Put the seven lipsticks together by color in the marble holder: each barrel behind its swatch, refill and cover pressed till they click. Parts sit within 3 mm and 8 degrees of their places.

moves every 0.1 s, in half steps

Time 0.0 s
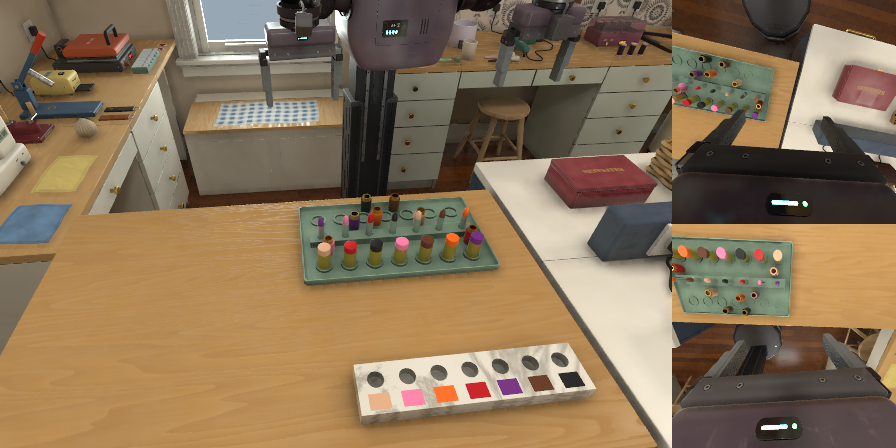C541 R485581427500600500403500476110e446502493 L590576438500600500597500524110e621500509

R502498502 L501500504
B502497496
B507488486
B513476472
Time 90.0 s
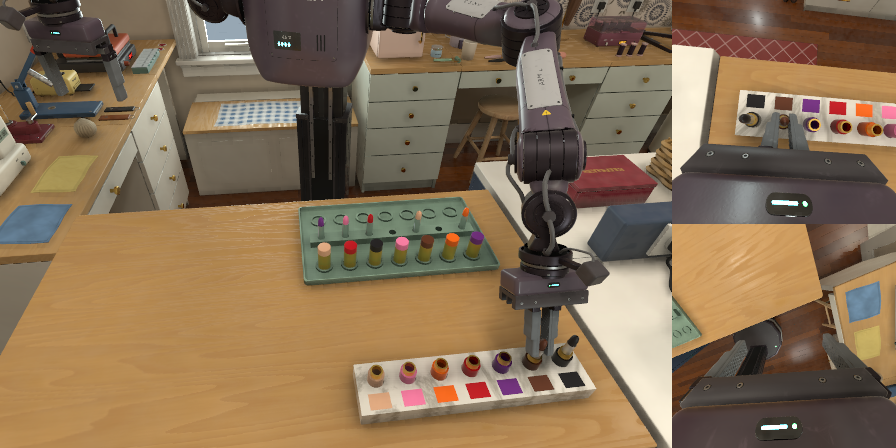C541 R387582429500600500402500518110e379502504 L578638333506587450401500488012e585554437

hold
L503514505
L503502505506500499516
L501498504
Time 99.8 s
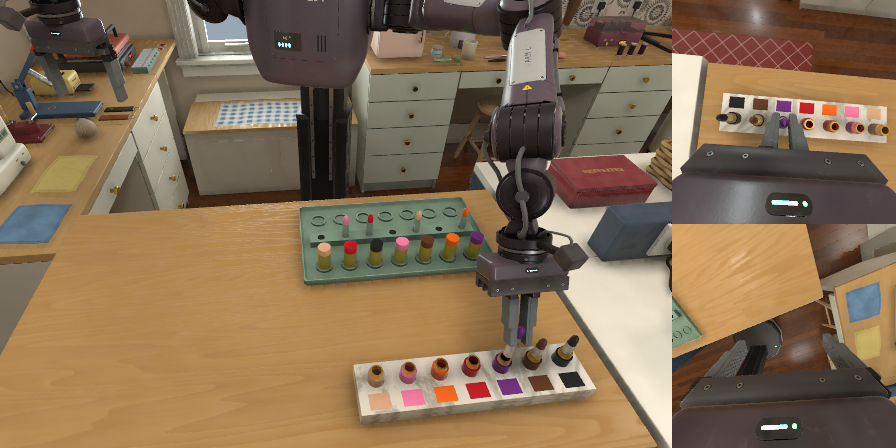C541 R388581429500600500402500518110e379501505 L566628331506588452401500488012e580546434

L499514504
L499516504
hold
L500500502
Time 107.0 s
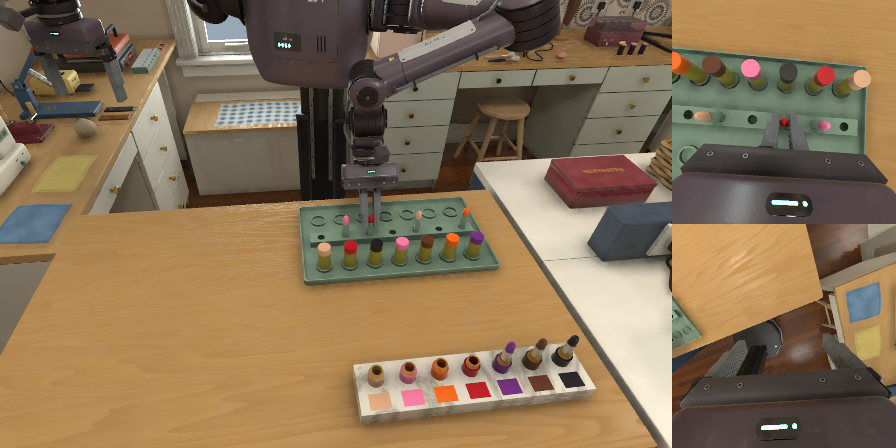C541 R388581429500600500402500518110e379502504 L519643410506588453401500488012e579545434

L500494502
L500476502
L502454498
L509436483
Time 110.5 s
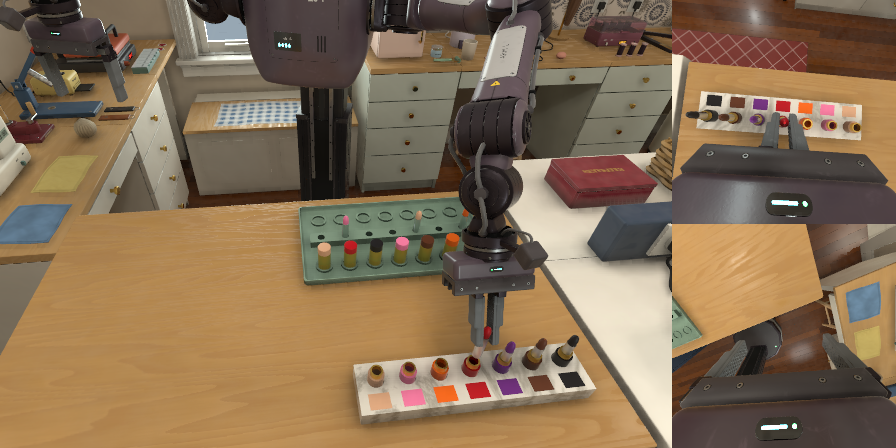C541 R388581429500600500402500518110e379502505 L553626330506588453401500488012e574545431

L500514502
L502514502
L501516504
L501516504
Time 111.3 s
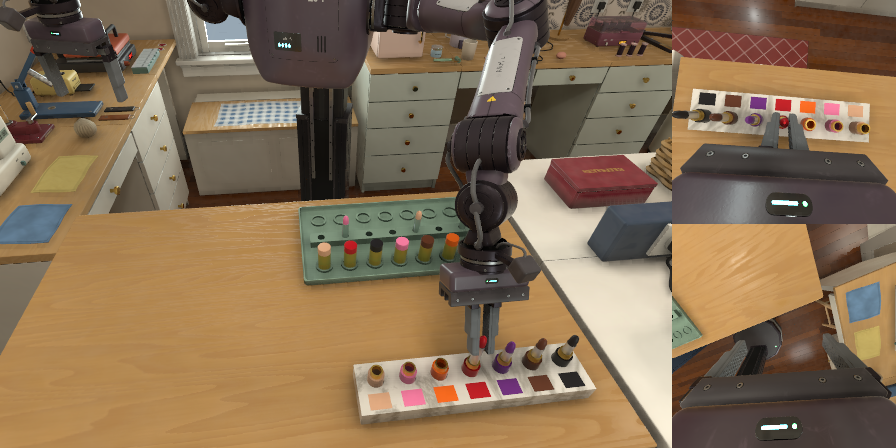C541 R388581429500600500402500518110e379502505 L553632330506588453401500488012e573547430

L502510502
L502522502
L499524504
L499520504
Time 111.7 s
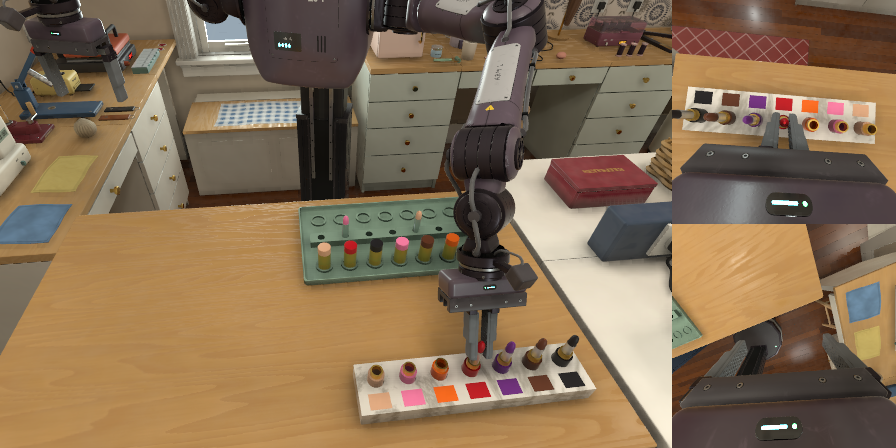C541 R388581429500600500402500518110e379502505 L553636330506588453401500488012e573549430

L500520502
L500524502
L499528504
L501536504
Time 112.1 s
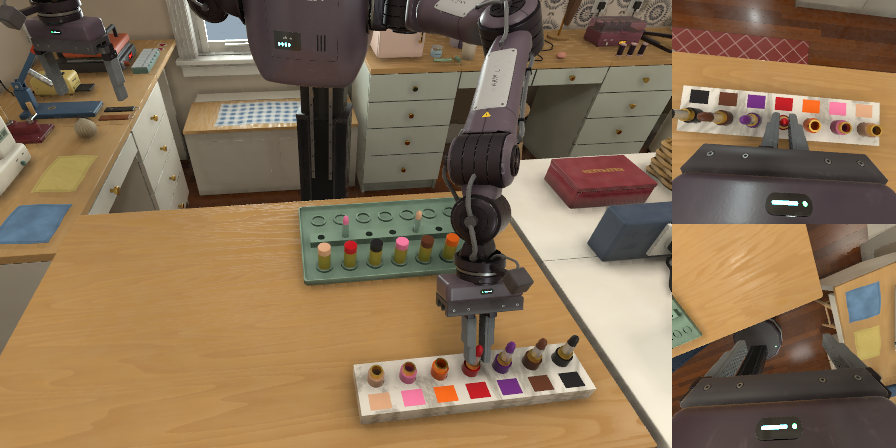C541 R388581430500600500402500518110e379501505 L553638330506587451401500488012e573551429

L502538502
hold
hold
L501532506
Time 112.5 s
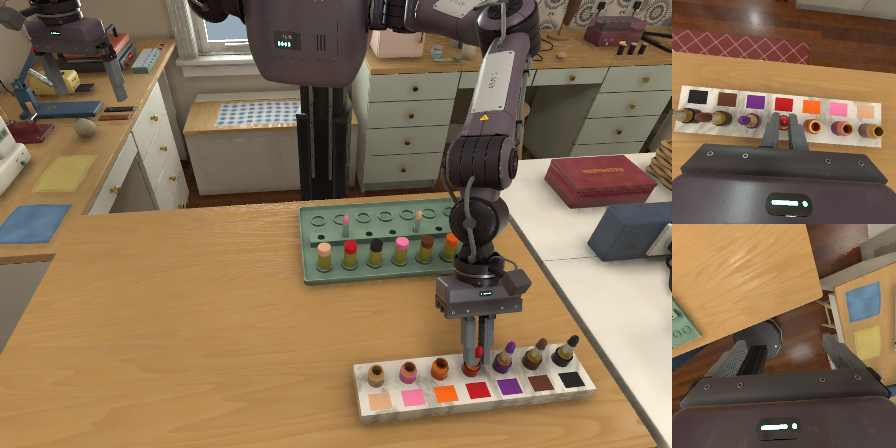C541 R387582429500600500402500518110e379501504 L553638329506587451401500488012e572552429

L501528506
L501516506
L501502506506502501516
L501498506
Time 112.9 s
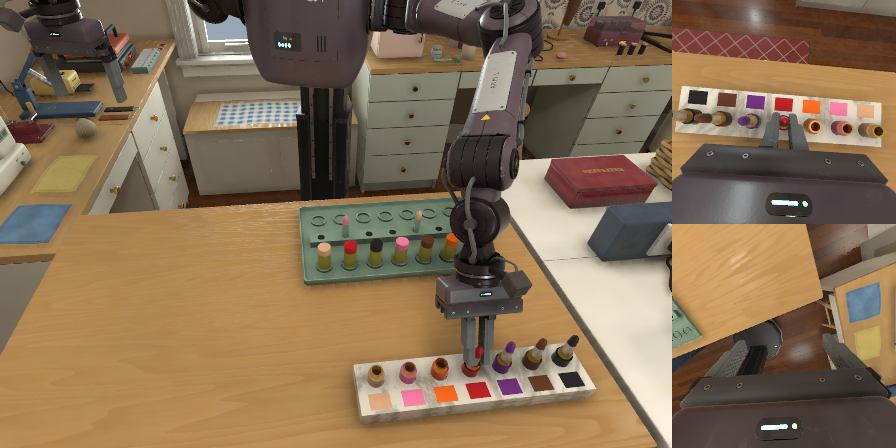C541 R388582428500600500402500518110e379502504 L553638329506587452401501488012e572551429

hold
hold
L499492506
L499472504
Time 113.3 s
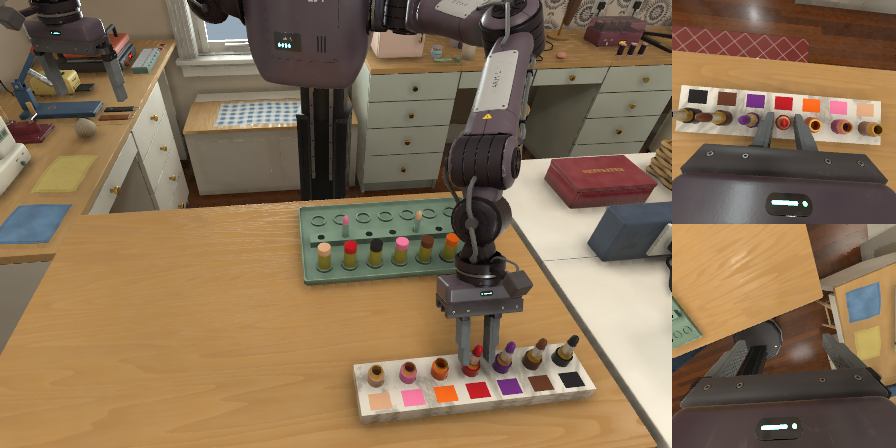C541 R388581429500600500402500518110e379502505 L553638330506588453401500489028e573551429

L501452506
L503430517
L508422534
L514450566e552468539
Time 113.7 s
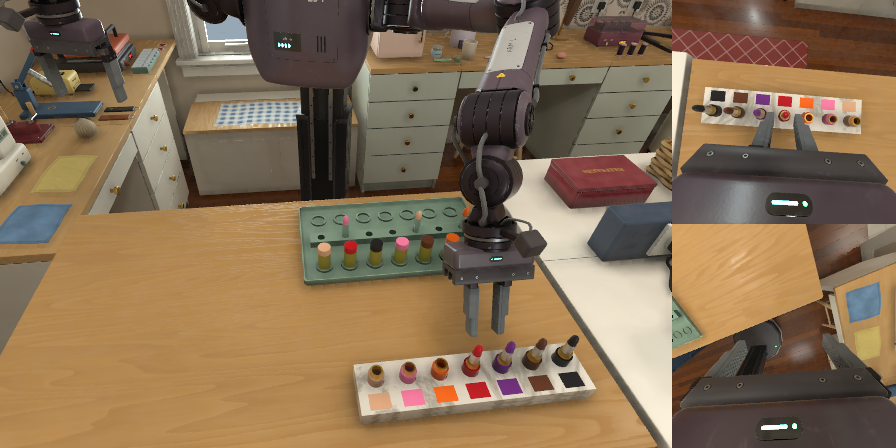C541 R388581429500600500402500518110e379502505 L554623335505588452401500489028e578544433

L520490594e567484552
L522508604
L521512602500498500503
L519512602
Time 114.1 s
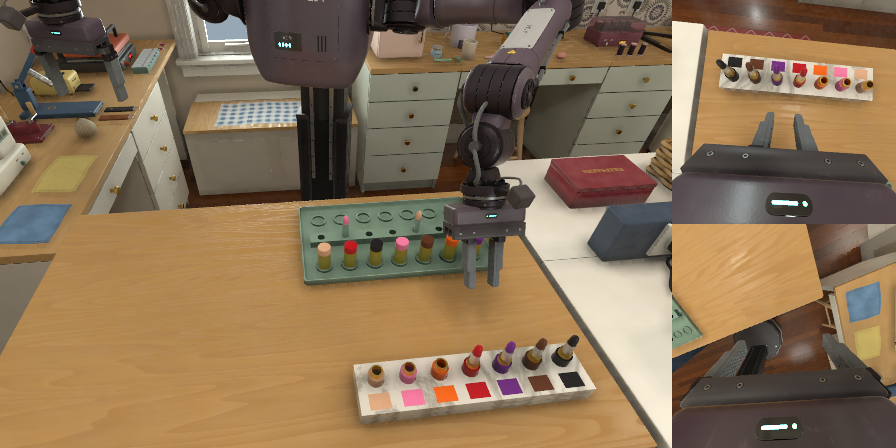C541 R388581429500600500402500518110e379501505 L558625357506588452401500488028e594543447

L520512604
L520512604
L520510604
L520510604
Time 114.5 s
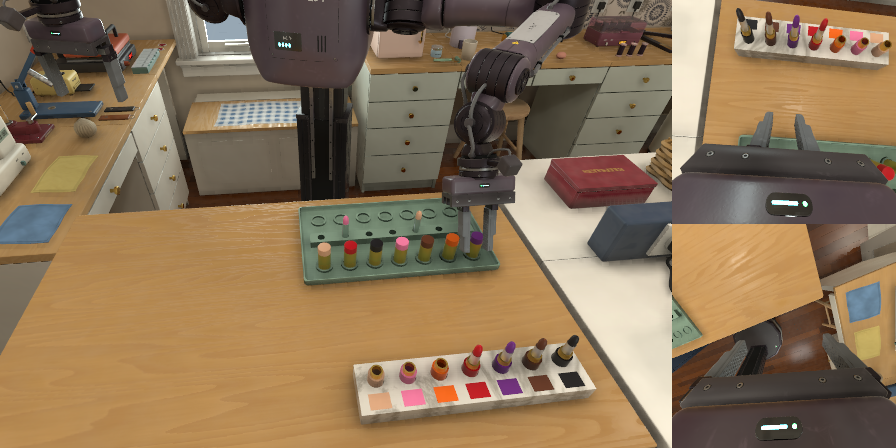C541 R388581429500600500402500518110e379501505 L563627379506588452401500488031e607550464

L521510602
L521512602
L521512602
L519510600
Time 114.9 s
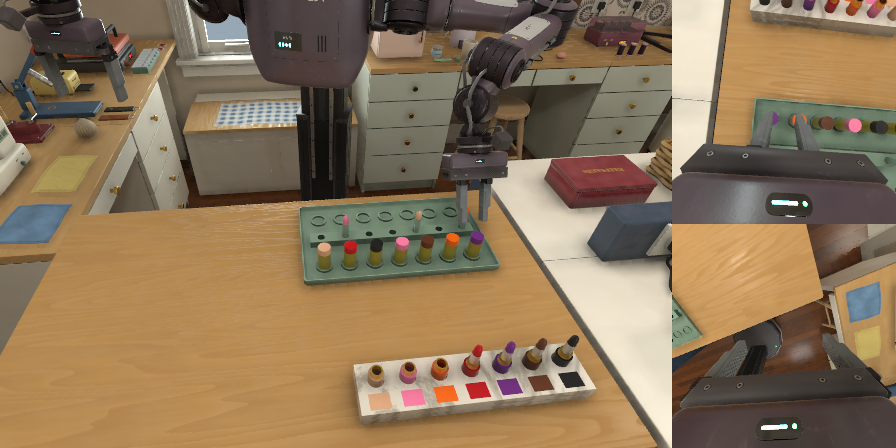C541 R388581429500600500402500518110e379501504 L568630402506588452401500488031e614561486

L518508593
L514508574e494542584
L508506551e492532560
L503502525e497514528
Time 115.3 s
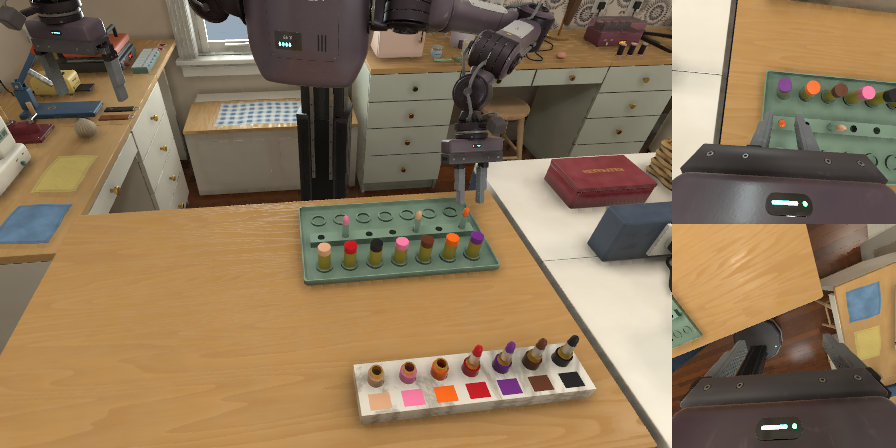C541 R388581429500600500402500518110e379501504 L570631416506588452401500488031e612570506

Le501498504
hold
hold
L501524504
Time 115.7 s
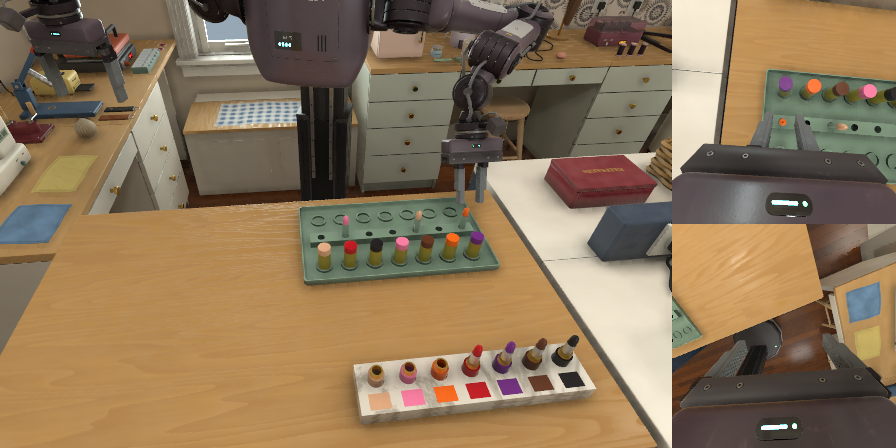C541 R388581429500600500402500518110e379501504 L570632416506588452401500488031e612570507

L501548504
L502552502
L500544502
L500526502
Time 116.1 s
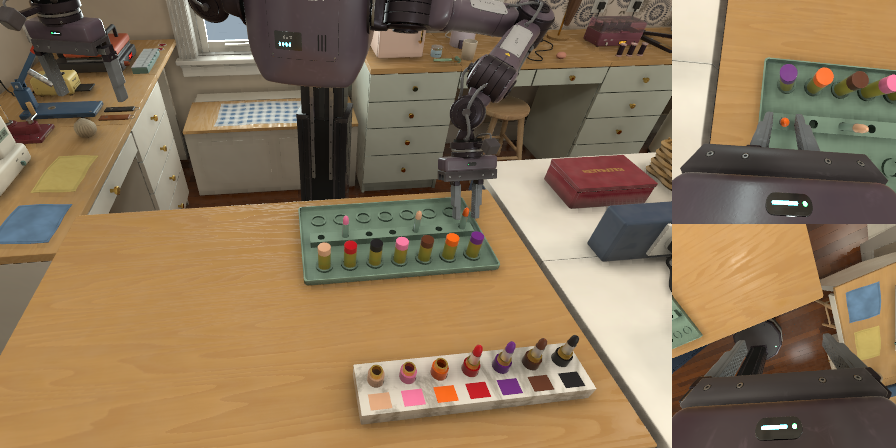C541 R388581429500600500402500518110e379501504 L571643416506588453401500488031e612569508

hold
hold
L499498504500500500469
hold
hold
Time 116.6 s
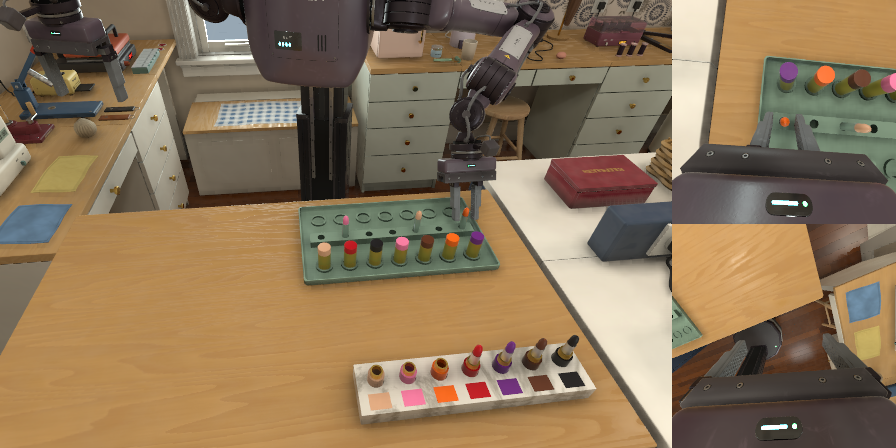C541 R388581429500600500402500518110e379501504 L571643416506588453401500488031e612569508

hold
hold
hold
hold
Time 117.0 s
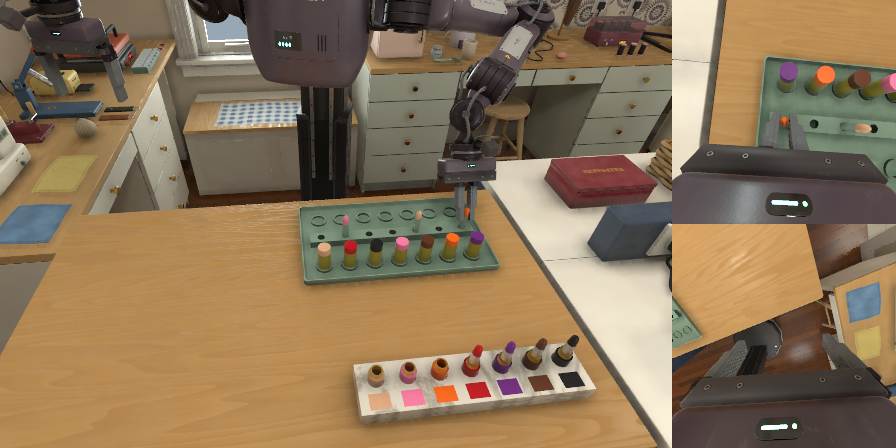C541 R388581429500600500402500518110e379501504 L571643416506588453401500488012e612569508

hold
L500494502
L500474502
L496452497
L492432480
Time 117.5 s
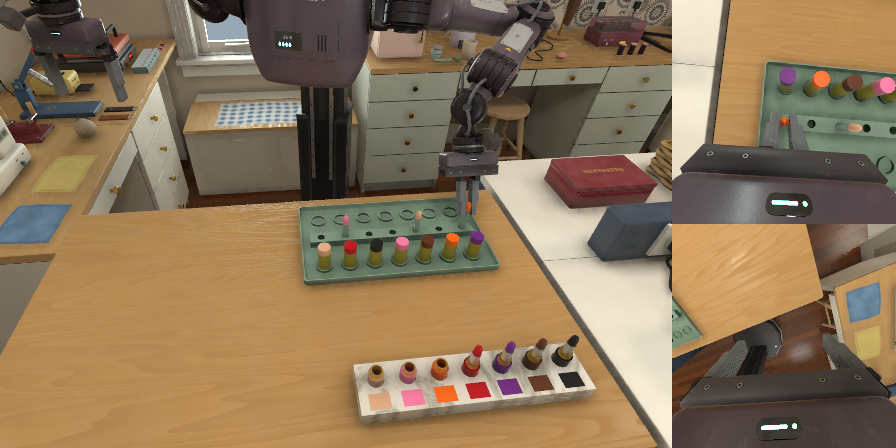C541 R388581429500600500402500518110e379501504 L570638416506588452401500488012e613569507

L484426456
L475442430
L469462408500500500500
L464480401
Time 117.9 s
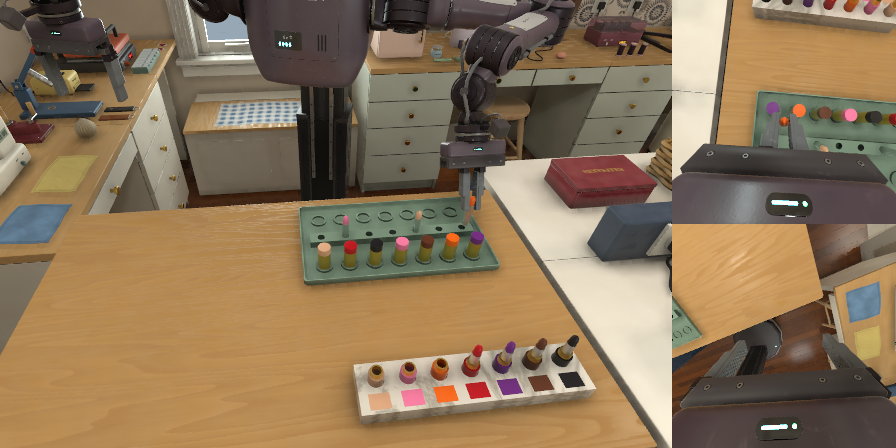C541 R388581429500600500402500518110e379501504 L566625401506588453401500488012e613560486

L464488401
L464490403
L464492403e454456401
L464494403
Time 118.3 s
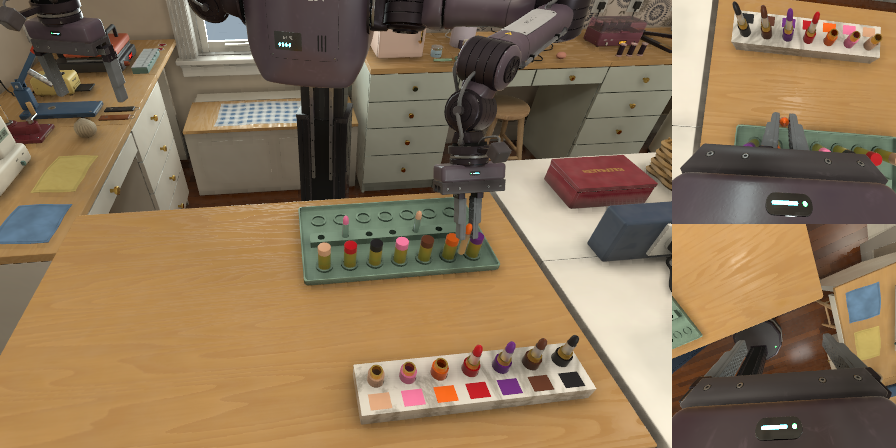C541 R388581429500600500402500518110e379501504 L558624379506588453401500488012e606550462

L465492399
L464496401
L464494401
L466494402e424488428
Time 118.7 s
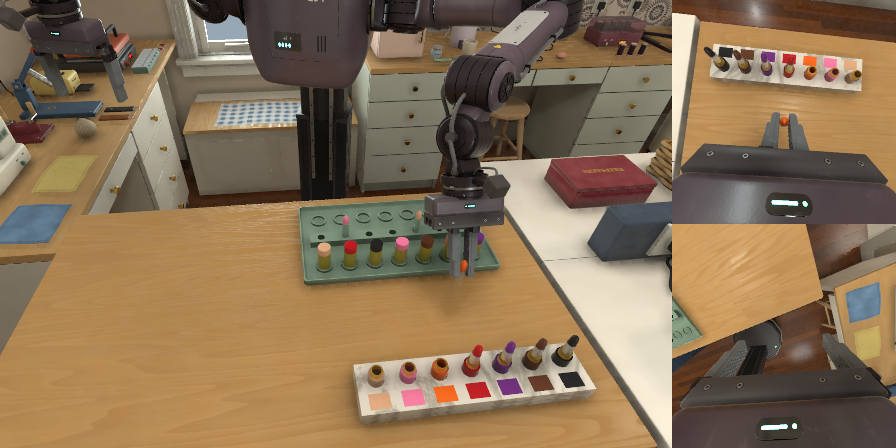C541 R388581429500600500402500518110e379501505 L550623356506588453401500488012e592545445

L466496404e417490433
L467498406
L470500413
L478508435
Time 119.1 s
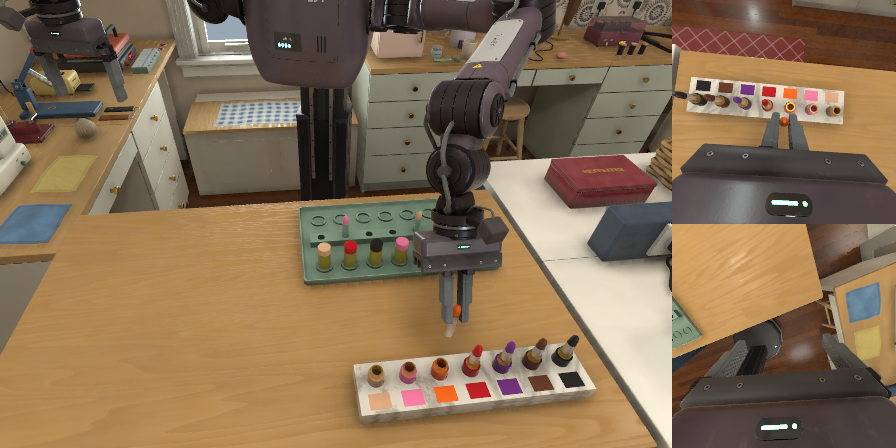C541 R388581429500600500402500518110e379502505 L542623334506588453401500488012e574545431

L488516459
L497514483
L502506498
L503502505
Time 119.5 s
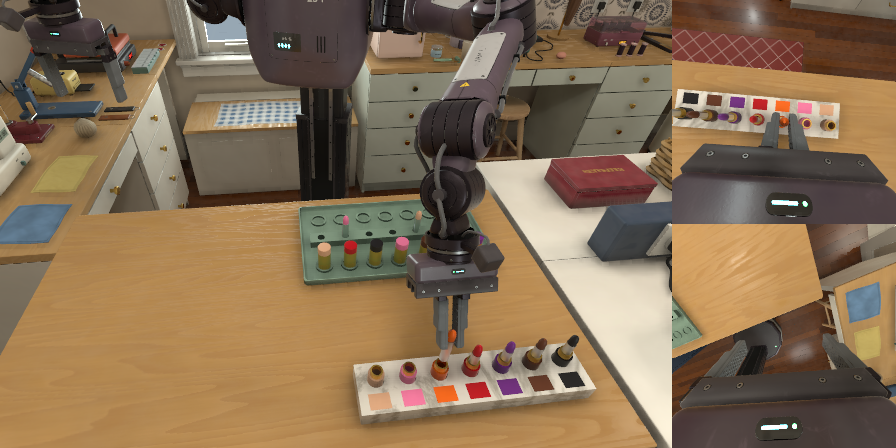C541 R388581429500600500402500518110e379502505 L540626328506588452401500488012e568547428

hold
hold
hold
L500504502
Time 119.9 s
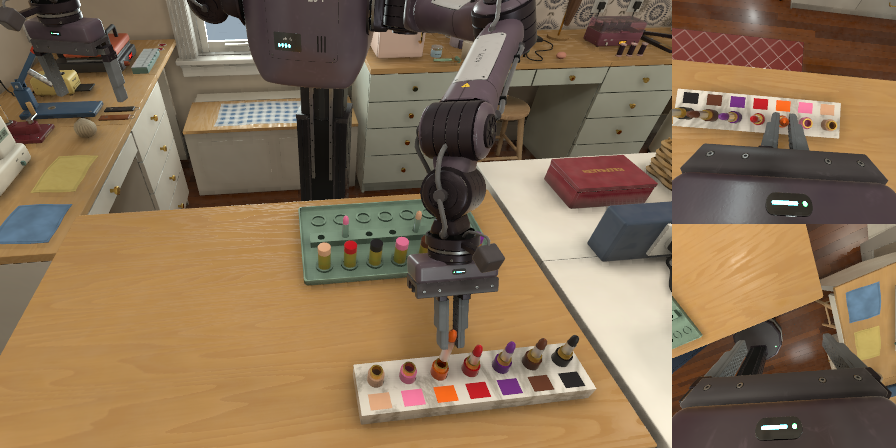C541 R388581429500600500402500518110e379502505 L541626328506588452401500488012e568547428

L500512502
L502514502
L501514504
L501516504
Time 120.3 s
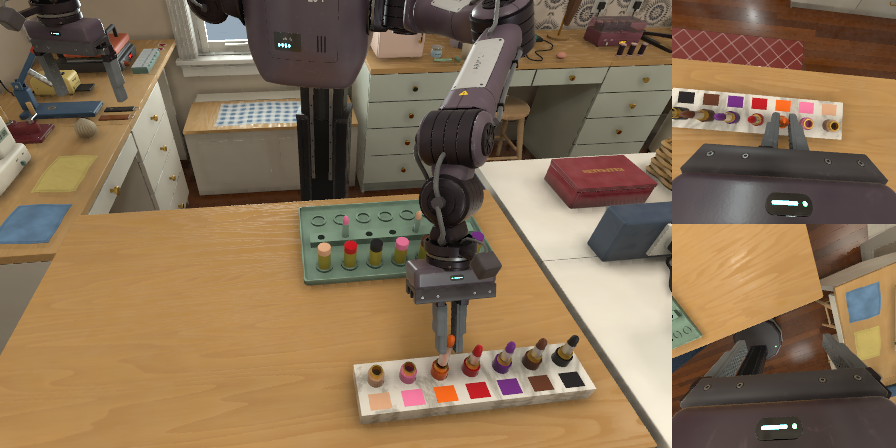C541 R388581429500600500402500518110e379502505 L540629328506588452401500488012e567549427

L501516504
L502508502
hold
hold
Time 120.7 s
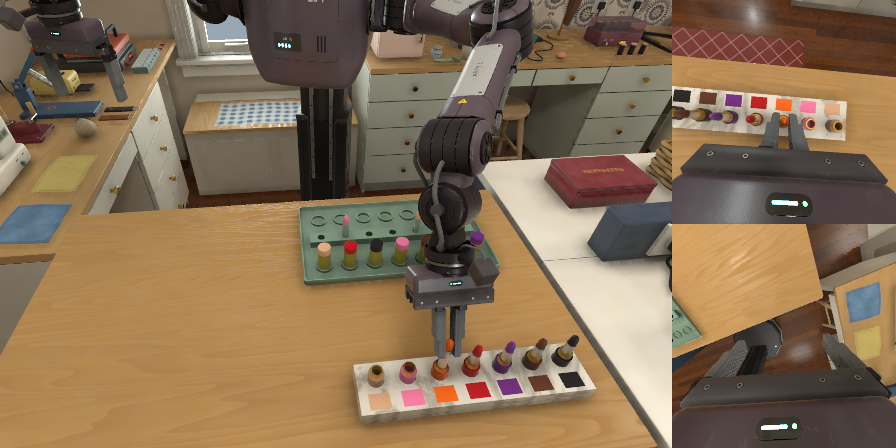C541 R388581429500600500402500518110e379502505 L541632328506588453401500488012e567550427

hold
L499510504
L500522502
L502524502
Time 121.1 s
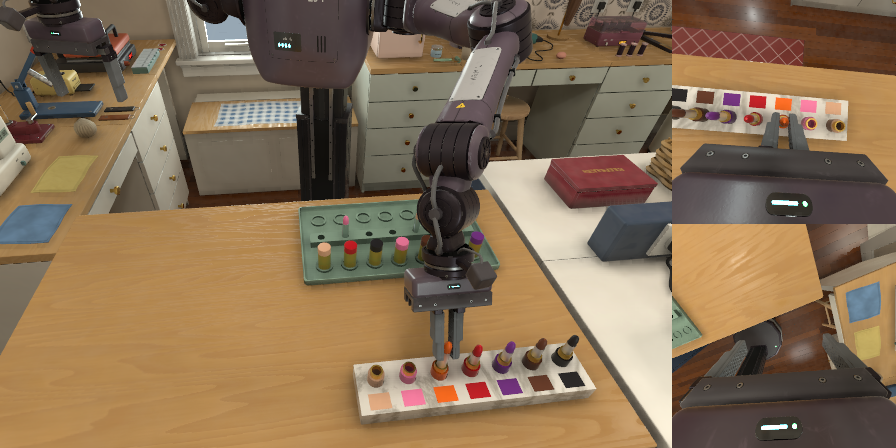C541 R388581429500600500402500518110e379502505 L540634328506588453401500488012e567551427

L502520502
L502522502
L501526504
L501530504
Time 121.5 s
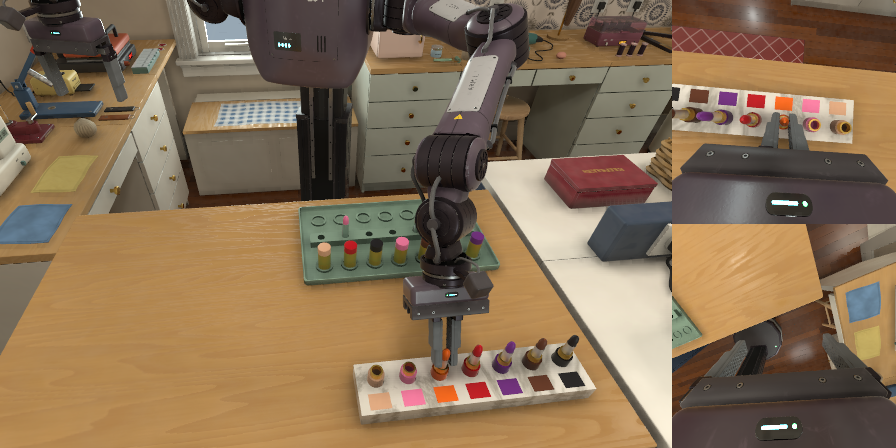C541 R388581429500600500402500518110e379502505 L540638328506587452401500488012e566553426

L501538504
L501540504
hold
L501536504506502501500
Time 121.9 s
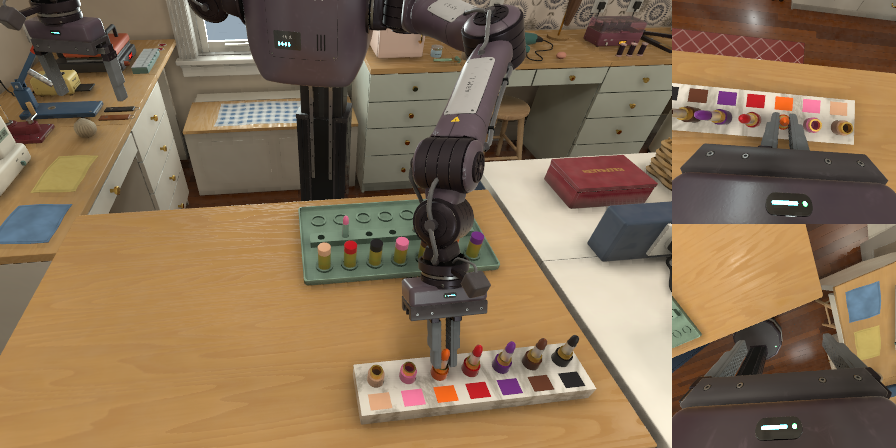C541 R387582429500600500402500518110e379502504 L540639328506587450401500487012e566554426

hold
L501528506
L501516506
L501502506506502501516
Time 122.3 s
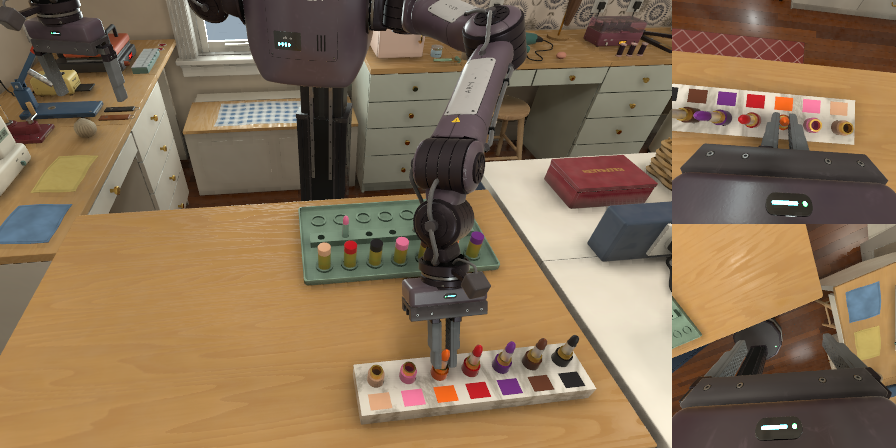C541 R388582429500600500402500518110e379502504 L540639328506587451401500488012e566554426

L501500506
L501500506
hold
hold
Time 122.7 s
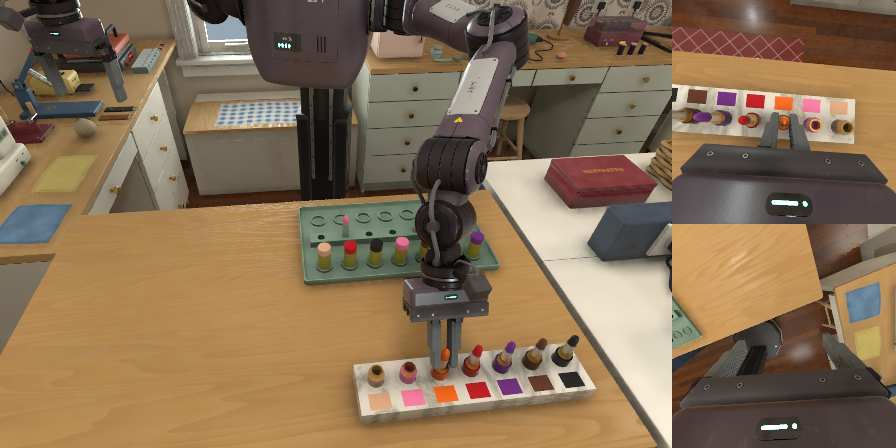C541 R388581429500600500402500518110e379502505 L540639328506588452401500489022e566554426

hold
L502492502
L502472502
L499448504
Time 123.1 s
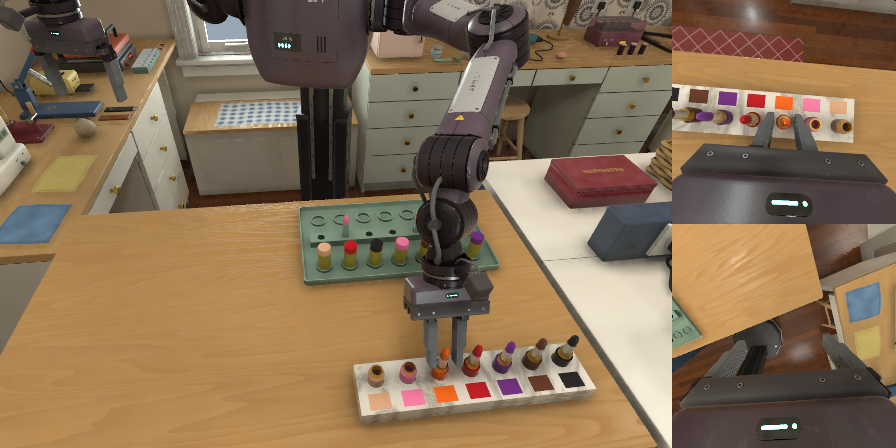C541 R388581429500600500402500518110e379502505 L541637328505588453401500489028e567552427

L496424511e501460504
L491414523
L480438551
L468476579
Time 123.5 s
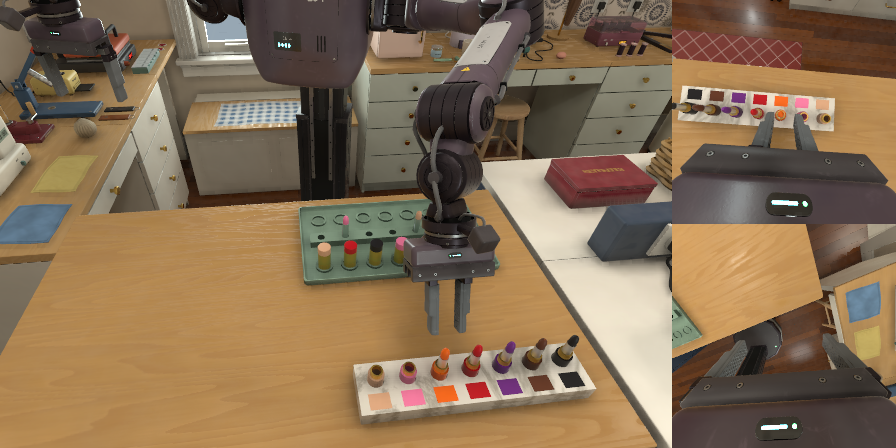C541 R388581429500600500402500518110e379501505 L538621334505588452401500489028e572544430

L463500595
L460512598500500500503
L458516600
L458516600e513498509
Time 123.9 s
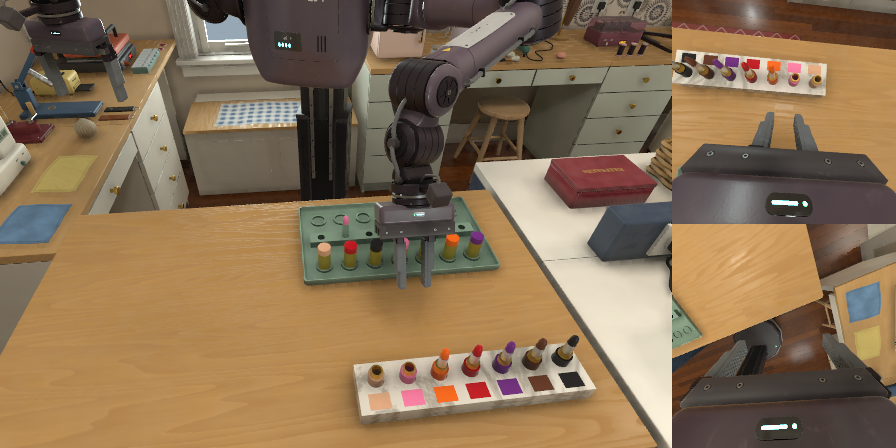C541 R388581429500600500402500518110e379501505 L529623355505587452401500489028e580543435

L458514600
L458516600
L458516598
L458516598
